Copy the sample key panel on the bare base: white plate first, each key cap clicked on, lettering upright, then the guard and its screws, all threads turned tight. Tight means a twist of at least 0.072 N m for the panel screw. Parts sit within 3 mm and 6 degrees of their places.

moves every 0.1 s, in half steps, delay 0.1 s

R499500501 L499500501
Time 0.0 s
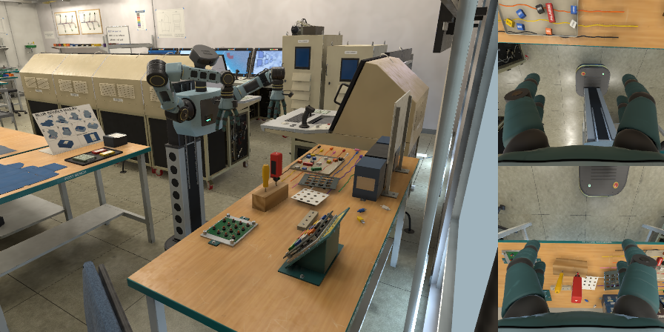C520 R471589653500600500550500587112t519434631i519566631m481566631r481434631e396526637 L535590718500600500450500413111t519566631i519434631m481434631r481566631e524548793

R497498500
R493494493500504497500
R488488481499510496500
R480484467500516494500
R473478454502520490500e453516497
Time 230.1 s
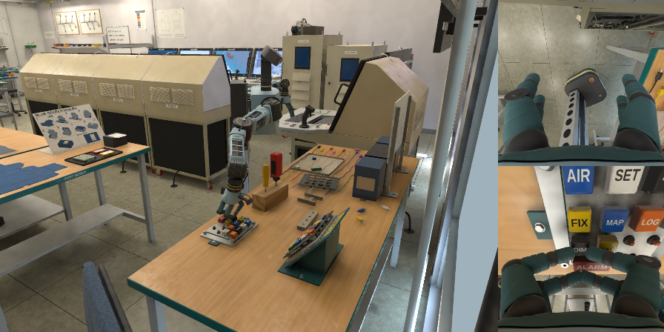C520 R474662560483598511448500415011t519485608i519513608m481505608r481495608e488589628 L559620861500600500586500449111t519566631i519434631m481434631r481566631e485584858

R501492501t500515488i500480482
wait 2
Rt500508494i500489491m500490492r500510492
Rt500500499i500500499m500500501r500499500
R501492501t500498500i500502500m500502500r500498500
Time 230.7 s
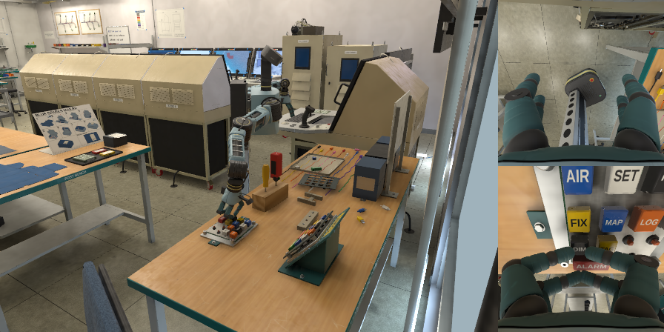C520 R474662560482598511448500415011t519485609i519512609m481505608r481495608e488588628 L559620861500600501586500449111t519566631i519434631m481434631r481566631e485584858

Rt500495500i500505500m500504500r500496500
Rt500494500i500506500m500511499r500490499
Rt500499500m500511500r500490500
Rt500501500i500502500
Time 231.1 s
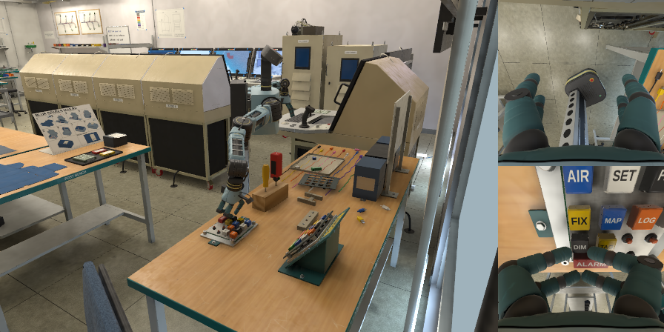C520 R474661560482598511448500415019t519481609i519516609m481510608r481490608e488588628 L559620861500600500586500449111t519566631i519434631m481434631r481566631e485584858

Rr500496501
hold
R501498501
R501490501t500498500i500502500m500502500r500498500
R501478501r500498500
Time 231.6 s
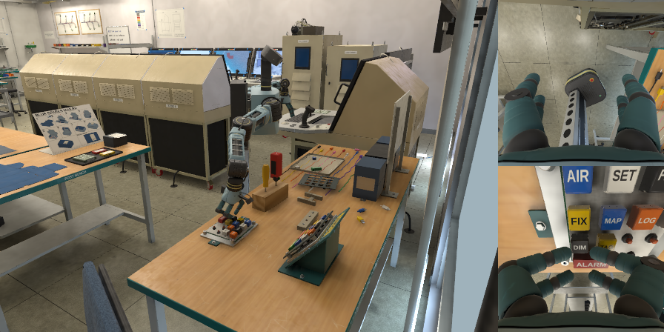C520 R474661560482598511448500415020t519482609i519518609m481518609r481482609e487587628 L559620861500600500586500449111t519566631i519434631m481434631r481566631e485584858

R520468504500498500500
R551464510500494500500e478478515
R586466519500490500500e475480517
R616470526500486500500
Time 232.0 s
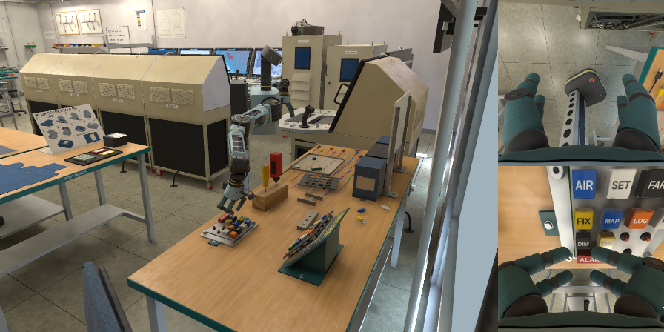C520 R478656561482598511449500414024t519480609i519520609m481520609r481480609e485585629 L559620861500600501586500449111t519566631i519434631m481434631r481566631e485584858

R636474532501486499500
R646478537501484499500
R646478540501484499500e513490491
R646478542501482499500e522494482
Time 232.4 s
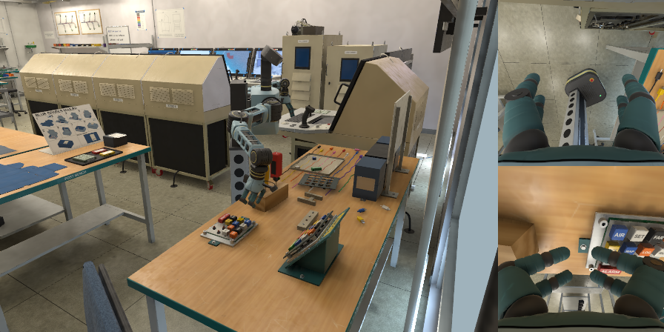C520 R500651566481598508457499410024t519480609i519520609m481520609r481480609e483580631 L559620861500600501586500449111t519566631i519434631m481434631r481566631e485584858

R644478547501482499500e529496478
R642480554501482499500e533496477
R639480559501482499500e538500476
R638482566501482499500e541500476
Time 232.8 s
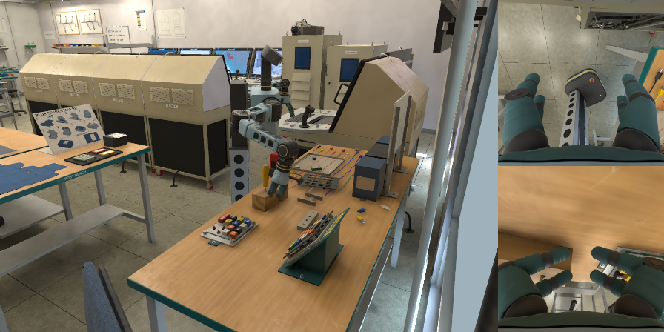C520 R526648574480598506467499405024t519480609i519520609m481520609r481480609e488579627 L559620861500600501586500449111t519566631i519434631m481434631r481566631e485584858

R632482574501480499500e545502475
R624484584501478499500e546502476
R618484595501478499500e548502478
R611486605501478499500e549502479
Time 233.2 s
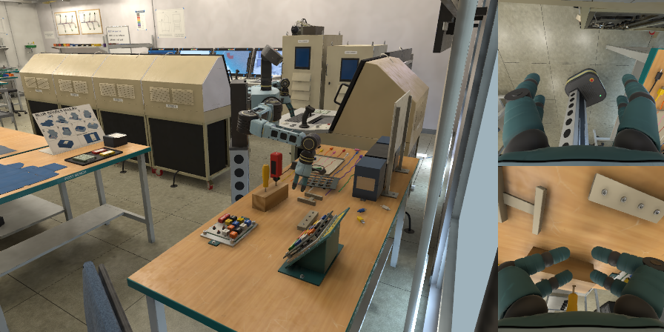C520 R549644587479598503479499402024t519480609i519520609m481520609r481480609e495579623 L559620861500600501586500449111t519566631i519434631m481434631r481566631e485584858

R600490614501478499500e552500479
R590492621503476497500e552502482
R578494629501476499500e553502484
R567496634501478499500e557504485
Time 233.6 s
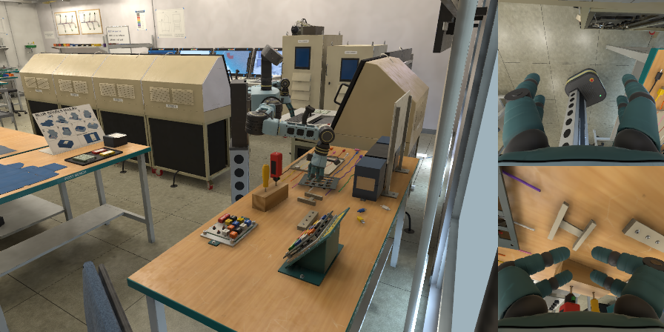C520 R568643607479598500494499400024t519480609i519520609m481520609r481480609e505579619 L559620861500600501586500449111t519566631i519434631m481434631r481566631e485584858

R557500641501478499500
R548502643503478500500
R540506646503478500500
R532508647503478500500
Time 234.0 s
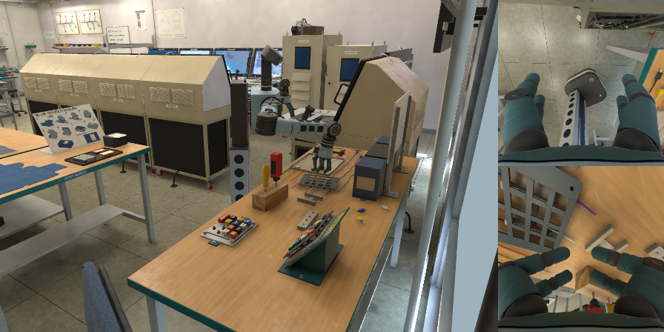C520 R579642632479598497508498400024t519480609i519520609m481520609r481480609e516579617 L559620861500600500586500449111t519566631i519434631m481434631r481566631e485584858

R525512648503478500500
R521514649504478499500
R515518649504480499500e618506519
R511522650503480500500e629502531
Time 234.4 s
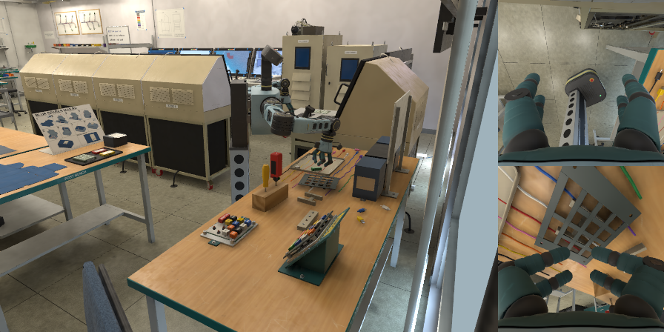C520 R584644658480598494522499402024t519480609i519520609m481520609r481480609e534580617 L559620861500600500586500449111t519566631i519434631m481434631r481566631e485584858

R507524649501480499500e635504549
R504526649501480499500e633514562
R501528649503480500500e630522579
R498530649503480500500e625526597
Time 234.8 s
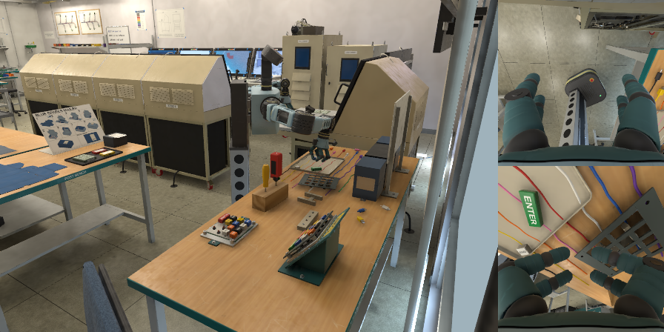C520 R586649685481598491534498406024t519480609i519520609m481520609r481480609e558581625 L559620861500600501586500449111t519566631i519434631m481434631r481566631e485584858

R497530647503482500500e613526608
R496530643503482497500
R497528626503484497500
R495522597504488499500
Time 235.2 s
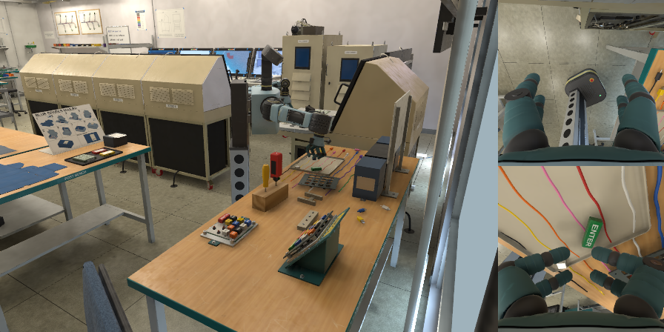C520 R586654711481598489545499411024t519480609i519520609m481520609r481480609e580586644 L559620862500600500586500449111t519566631i519434631m481434631r481566631e485584858

R498514562503492500500
R497506530
hold
hold
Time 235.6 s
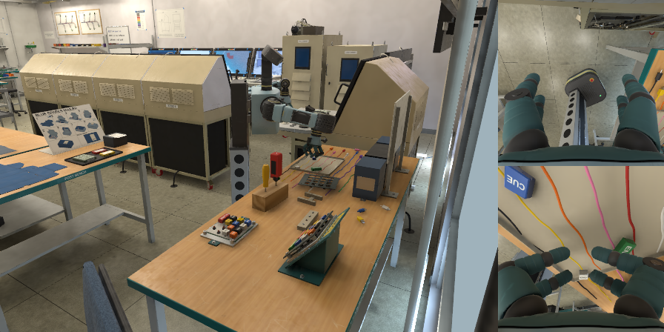C520 R585657725481598488551499414024t519480609i519520609m481520609r481480609e587589657 L559620862500600500586500449111t519566631i519434631m481434631r481566631e485584858

R499500499501500499500
hold
B497498500
B487491500
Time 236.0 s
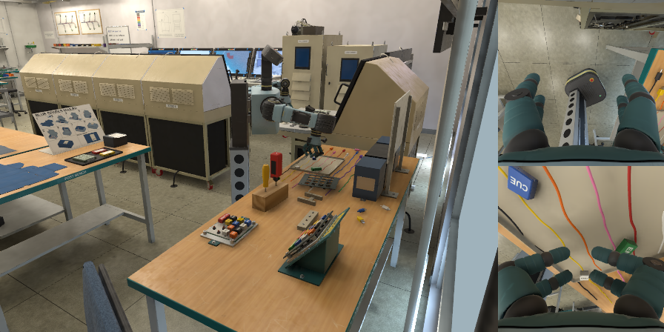C520 R585657725482598489551500414024t519480609i519520609m481520609r481480609e586589656 L559620862500600500586500449111t519566631i519434631m481434631r481566631e485584858

R497498497 B475481501
B464473501
B459470501
B458470501
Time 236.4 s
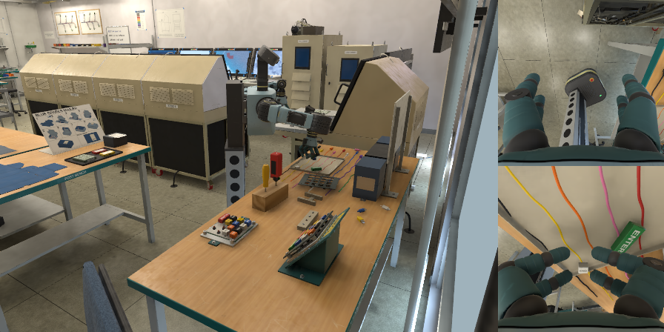C520 R573657717482598489551500414024t519480609i519520609m481520609r481480609e572589646 L547620853500600500586500449111t519566631i519434631m481434631r481566631e470584847

B464474501
B474481501
B487490501
hold
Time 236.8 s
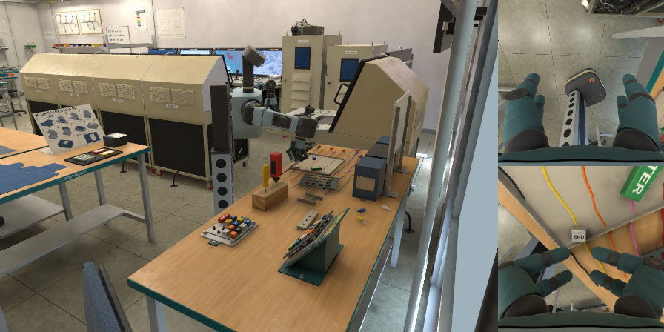C520 R559657707483598489551500414024t519480609i519520609m481520609r481480609e562589639 L532620843500600501586500450111t519566631i519434631m481434631r481566631e459584840

hold
hold
hold
hold
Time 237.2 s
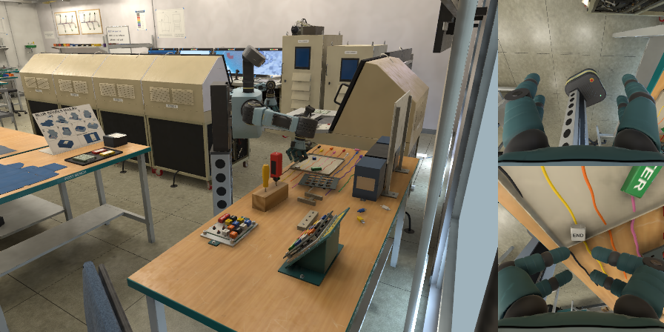C520 R560657707482598489551500414024t519480609i519520609m481520609r481480609e561589638 L533621843500600500586500450111t519566631i519434631m481434631r481566631e459584839

hold
hold
hold
hold
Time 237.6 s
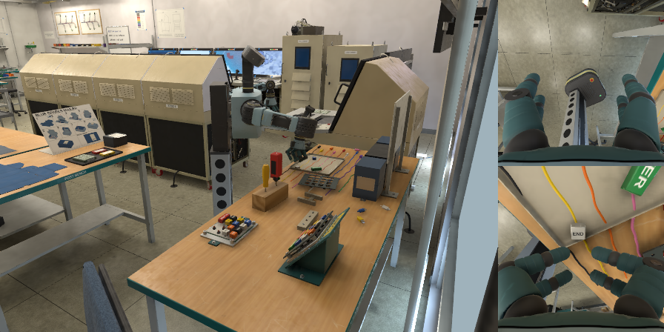C520 R560657707482598489551500414024t519480609i519520609m481520609r481480609e561589638 L532620843500600500586500450111t519566631i519434631m481434631r481566631e458584839

hold
hold
R499520501
R498540504
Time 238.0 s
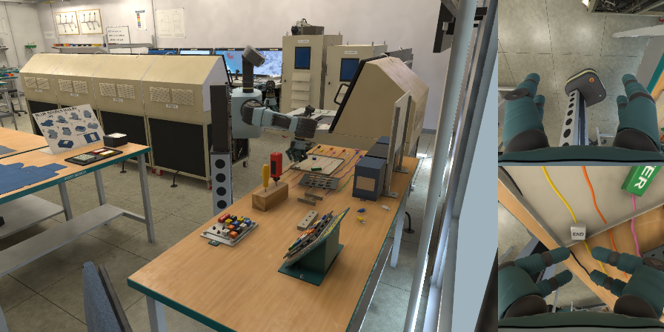C520 R559657707482598489551500414024t519480609i519520609m481520609r481480609e561589638 L532620843500600500586500450111t519566631i519434631m481434631r481566631e458584839

R496548504
R497540500t500505500i500495500m500495500r500505500
R497524500
Rt500505500i500495500m500495500r500505500
